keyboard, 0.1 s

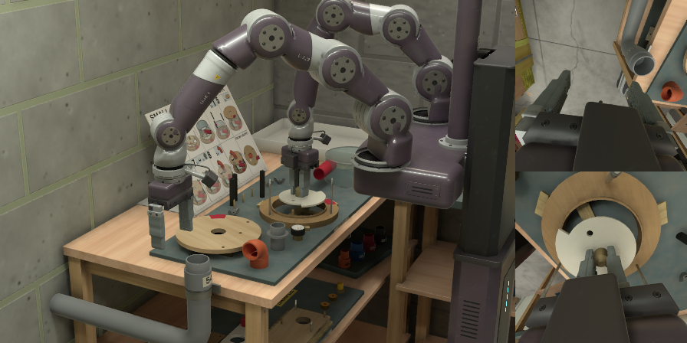R 114 798 2078, 1 100 0, -73 0 69, 21. L -178 697 1565, 0 100 0, 47 0 88, 94. Base. Camera 876, 0 34 94, 100 0 0

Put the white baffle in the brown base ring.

R> f3 x21
